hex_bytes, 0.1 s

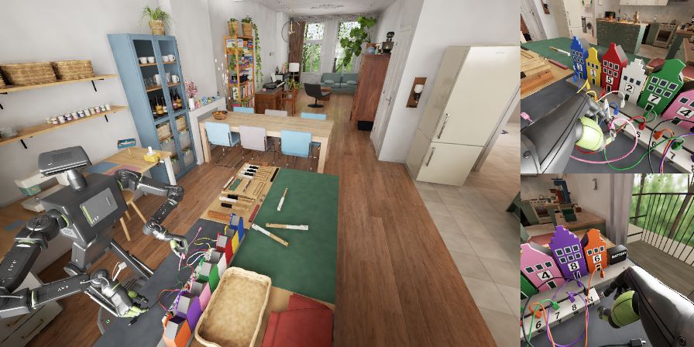R -512 962 525, 55 79 27, 46 -1 -89, 10, tips 15 29 124, 15 64 125, 6 44 74, -10 40 66, -22 39 60. L -431 958 787, 33 78 -53, -84 -2 -54, 1, tips 16 -36 124, 16 -59 125, 6 -45 62, -10 -43 56, -22 -42 50. Base. Camera 1077, -1 51 86, 100 2 0

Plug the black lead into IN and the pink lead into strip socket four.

7DE7CA7E68937F672AE4D80080080080080080080080080080080080080080080089D7BF88189A7FB733FFF7FF7E67F38028277F3800800800800800800800800800800800800
